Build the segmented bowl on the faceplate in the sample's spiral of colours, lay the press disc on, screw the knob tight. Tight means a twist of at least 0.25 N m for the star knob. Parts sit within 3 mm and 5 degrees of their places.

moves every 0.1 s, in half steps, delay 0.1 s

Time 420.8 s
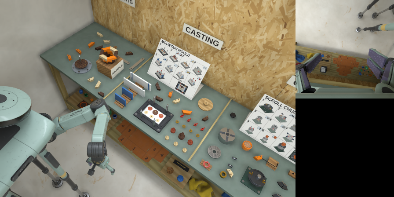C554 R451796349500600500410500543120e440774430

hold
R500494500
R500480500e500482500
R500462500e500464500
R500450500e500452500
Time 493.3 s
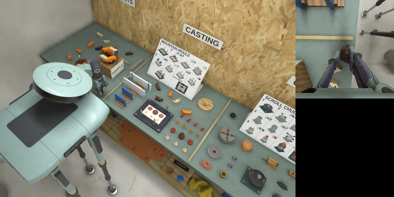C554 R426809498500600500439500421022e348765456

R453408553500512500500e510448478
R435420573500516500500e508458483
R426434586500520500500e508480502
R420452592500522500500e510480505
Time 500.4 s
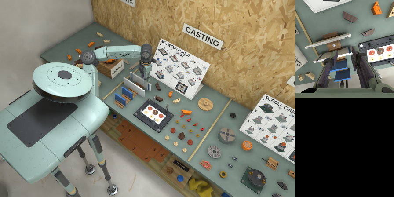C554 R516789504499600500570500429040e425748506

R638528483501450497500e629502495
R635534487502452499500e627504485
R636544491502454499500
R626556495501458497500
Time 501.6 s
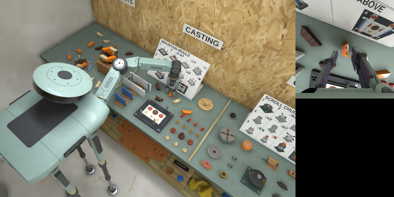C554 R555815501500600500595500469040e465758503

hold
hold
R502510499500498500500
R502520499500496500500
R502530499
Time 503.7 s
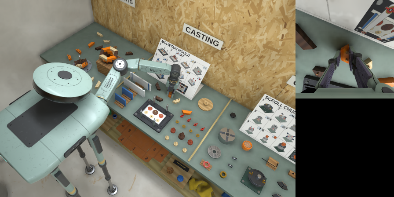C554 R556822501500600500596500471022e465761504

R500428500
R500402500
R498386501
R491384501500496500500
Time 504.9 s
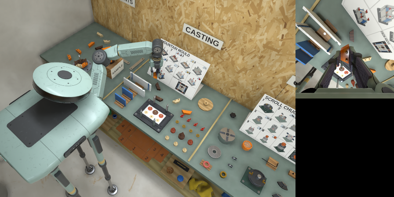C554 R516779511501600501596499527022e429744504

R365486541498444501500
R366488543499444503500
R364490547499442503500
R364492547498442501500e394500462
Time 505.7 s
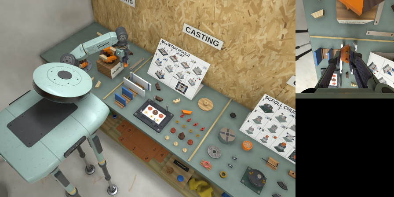C554 R458774531500600500543500590022e385746492

R371498554501444502500e437528471
R369498555500444500500e444520467
R369498558500442500500e452510464
R370498559501442502500e463502467
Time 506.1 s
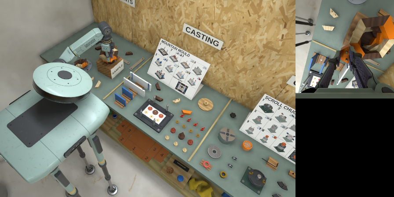C554 R431773542501600500504500600022e374750485

R370500559501442502500
R373502560501444502500e479508485
R372506563501444502500e486504490
R373510565501444502500e495500496
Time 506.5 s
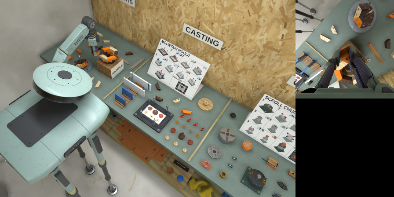C554 R408774553501600500469501595022e369751481

R377516564501446502500e504498502
R377522567501444502500
R381538567501446502500
R391552563502450503500
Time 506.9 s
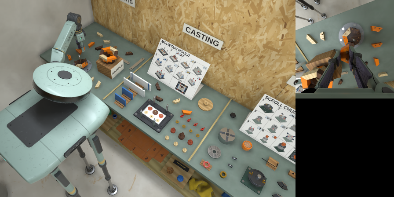C554 R383778566501600499435502576022e371752484

R416572550502462503500
R447586533502476503500
R474588519501488502500
R491578508
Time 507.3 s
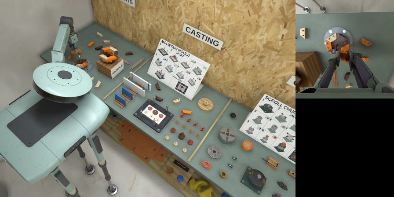C554 R370794573500600500421500562022e370760487

R501562502
R503546501
R501534502
R500524500
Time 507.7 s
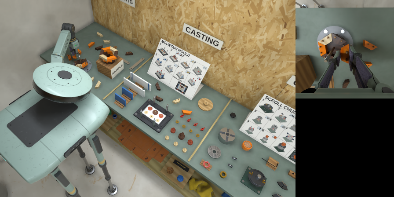C554 R370804573500600500421500562022e366765486

hold
R500504500
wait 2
R502510499
R503520498
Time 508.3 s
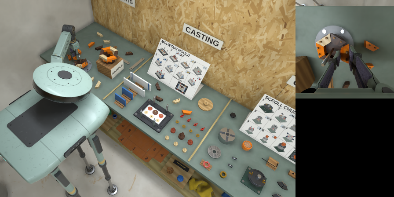C554 R370806573500600500421500562022e366766485

R505526497
R505524497
R503520498
R501518497
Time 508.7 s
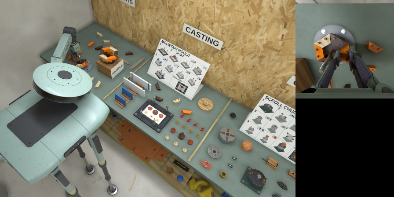C554 R371812573500600500421500562022e364768484

R499516498
R500514500
hold
hold
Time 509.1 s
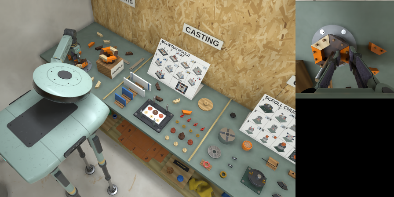C554 R371814572500600500421500562022e363769484

R501502502500500500510
R501502502500500500504
hold
R502502499
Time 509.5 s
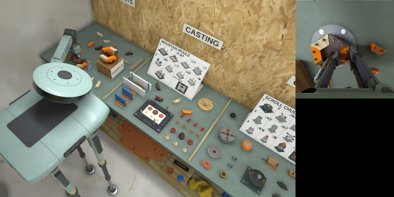C554 R371815573500600500421500562026e364770484

R502498499
R500484500
R500462500
R497432499
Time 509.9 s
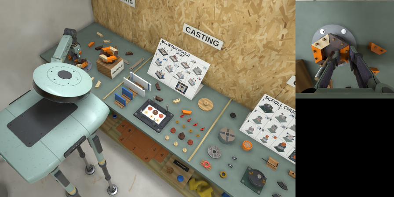C554 R371811573500600500421500562026e364768485

R497412499
R502400499
R507398496500500500514
R519418477500504500500
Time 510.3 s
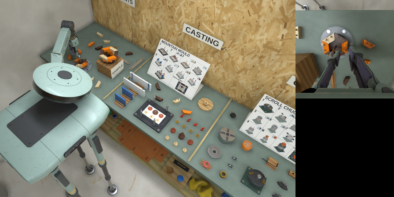C554 R372790572500600500421500562029e370758486

R534444456500508500500
R553480430500514500500
R568502413500518500500
R577524400500520500500
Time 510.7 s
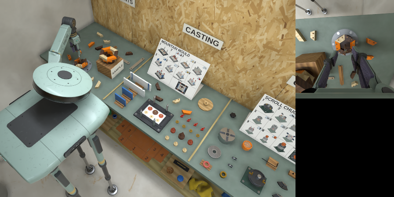C554 R383786557499600501428499570040e363754476

R576534399499518498500
R575546401499518498500e463494433
R573556405496518498500e471490438
R564570418496516498500
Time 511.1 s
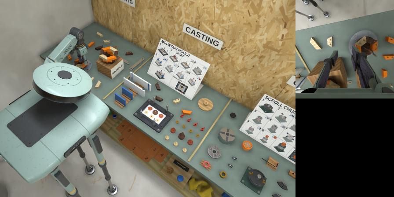C554 R396794540499600501436498577040e355754462

R550578436498512497500
R531576459499508498500
R515562479499504498500
R506548494
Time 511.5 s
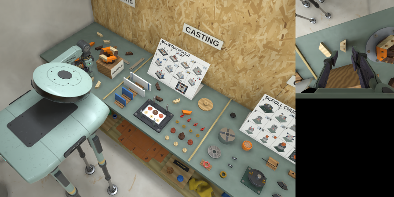C554 R404808531499600501441499581040e351758458

R500540500
R500530500
R500522500
R500512500
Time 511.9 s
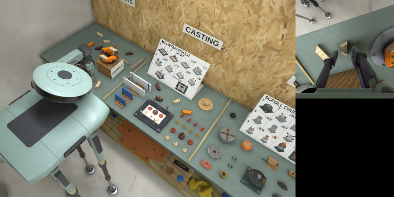C554 R404815531500600500441500581040e350761458

hold
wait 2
R498510497
R497520492500502500500
R497528492
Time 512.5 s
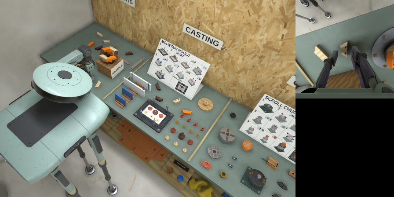C554 R403817530500600500442500581040e349762458

R498530497500502500494
R498526501
R500518500
hold
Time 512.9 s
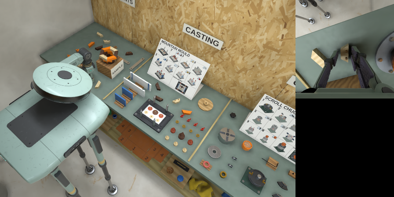C554 R403822530500600500443500582034e349765458

hold
hold
R500500500500500500478
hold
hold
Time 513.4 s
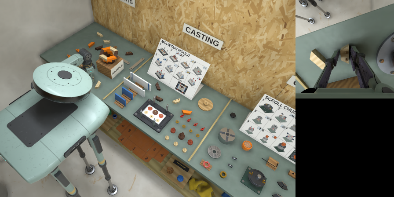C554 R403823530500600500443500582032e348765458

hold
hold
hold
hold
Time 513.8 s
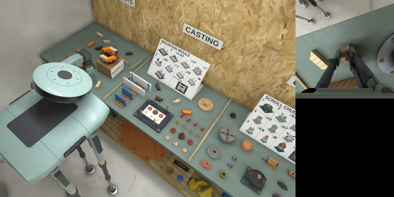C554 R403823530500600500443500582022e348765458

hold
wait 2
R500486500
R499468503
R496436509500504500500e508480505
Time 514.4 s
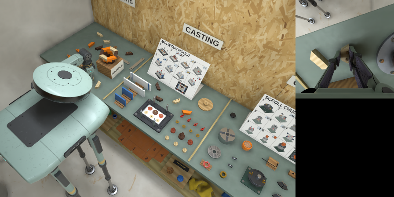C554 R403821530500600500443500582022e349763457

R489412521500510500500
R476400545500520500500
R464402572498532501500
R456410593498542501500
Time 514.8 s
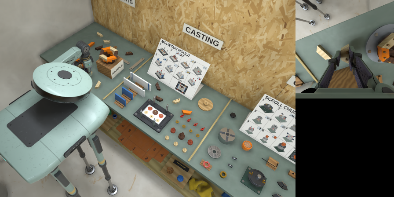C554 R400803536500600500451500587022e353757462

R451422603501546502500
R445432609503550501500
R446446611501550502500
R447470608502548503500
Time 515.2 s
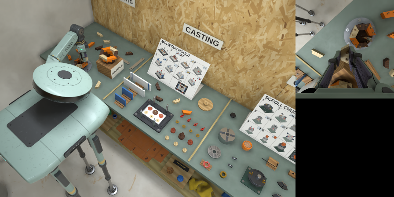C554 R390787557501600499482501598022e364754478

R450492602502546503500
R460532576504534502500
R473564552504524502500
R486578527502512503500
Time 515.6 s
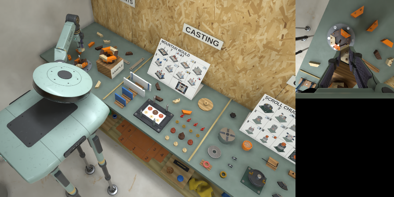C554 R381788575501600499510501600022e375758490

R493574511
R498556501
R499546498
R500534500
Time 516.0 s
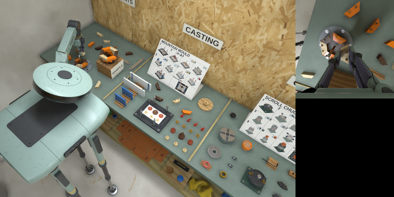C554 R380803577500600500513500599022e371764490

R500524500
R500512500
hold
hold
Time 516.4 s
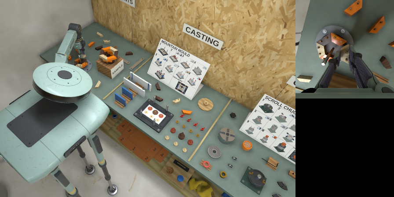C554 R380806577500600500513500599022e370765490

hold
R500510500
R499520498
R497528495
R499526494
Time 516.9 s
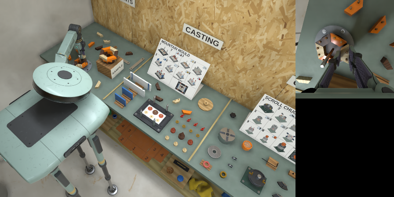C554 R380810577500600500513500599022e369767489

R500520496
R501518497
R499516498
R499514498
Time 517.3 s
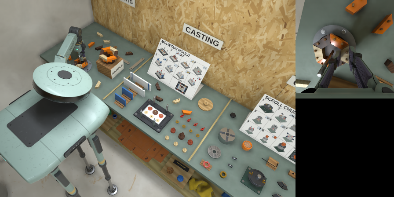C554 R380813576500600500513500599022e367769488

R500510500
hold
hold
R500502500500500500510
R500502500500500500504
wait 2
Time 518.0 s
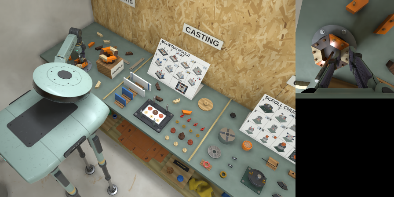C554 R379814576500600500513500599022e367769488

hold
hold
R500492500
R501474502
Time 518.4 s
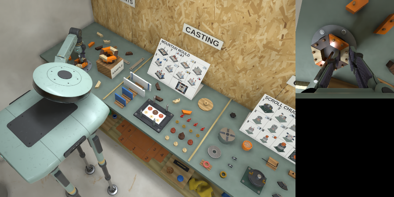C554 R379814576500600499513501599026e368769488

R501444502
R500416500
R500396500
R501384502
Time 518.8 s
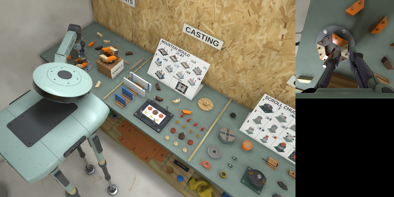C554 R379801576500600500513500599026e372761489

R513390494500502500514
R532402483
R559430466500504500500
R587448451500508500500e488484481
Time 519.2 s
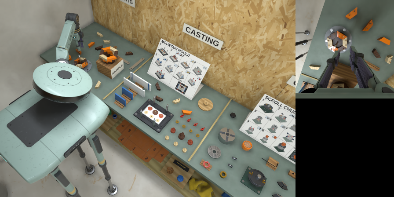C554 R384780574500600500514500599035e377751489

R606466439500508500500e480496482
R614478434498508501500e483500484
R616488433497508499500e491502494
R619496433499510498500e497504499
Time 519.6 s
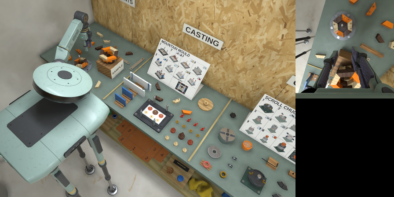C554 R408773560499600501521500598040e374751486

R619500433499510498500e502502503
R620502432499508498500
R620506432498508497500
R619510433498508497500
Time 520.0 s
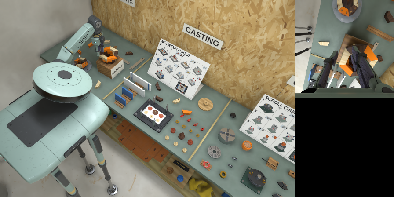C554 R429773548499600501526499597040e375750487

R619512433497510499500
R620512432497510499500
R619514433499508498500
R619514433499508498500e551490529
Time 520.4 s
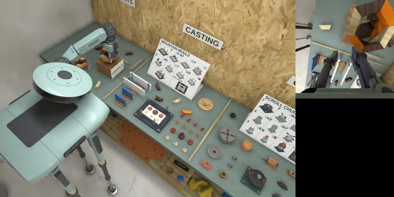C554 R453775535499600500532500595040e383747491

R620516432499510498500e561492533
R619518433499510498500
R617520435499508498500
R613520435499508498500
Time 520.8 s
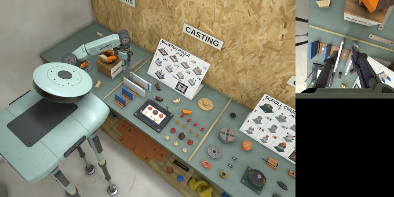C554 R480779519499600500539500592040e397744497

R617524435499508498500
R617526435501508497500e593494525
R614528437501508497500e597508527
R614534437499510498500e605528533
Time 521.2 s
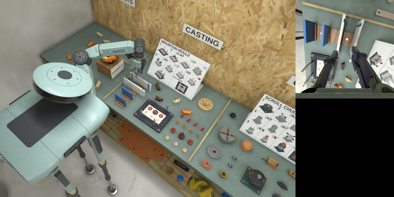C554 R504784506499600500544500590040e416742502

R612542438499508498500e608530527
R610552439499508498500e607524516
R598562446501508497500e594522508
R579576456501506497500
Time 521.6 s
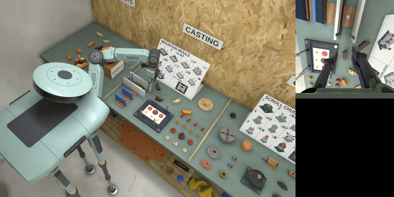C554 R526794493499600500550500587040e438747506

R550580471
R525574487499502498500
R506560499
R499546503
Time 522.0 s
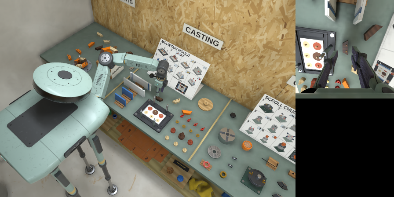C554 R533808489500600500551500586040e444753507

R498538501
R500526500
R498518501
hold
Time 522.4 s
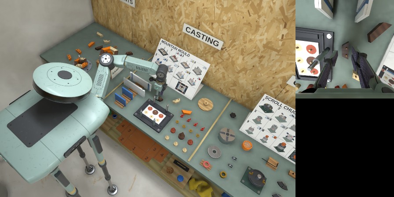C554 R533815490500600500551500586040e444755508

hold
hold
R500486500
R501470502
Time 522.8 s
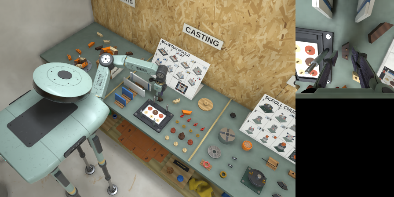C554 R532815490500600500551500586040e444755508

R501444502500502500500
R500424507501506502500
R500420523501518502500e502482492
R499434540500532500500
